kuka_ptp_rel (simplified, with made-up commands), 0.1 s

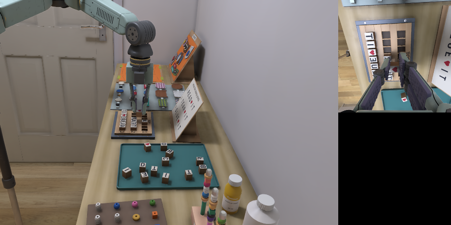R joints -89 105 101 111 79 74 -128, 610 266 71, 1 -1 -100, 94 33 0, 18. Torso joints 610. Base. Camera 942 -555 493, -24 86 -44, 95 30 6

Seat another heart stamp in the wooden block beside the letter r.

PTP_REL {A1 -1.13, A2 -0.06, A3 0.15, A4 0.51, A5 0.08, A6 -0.32, A7 -0.25}
GRIP(10.0)
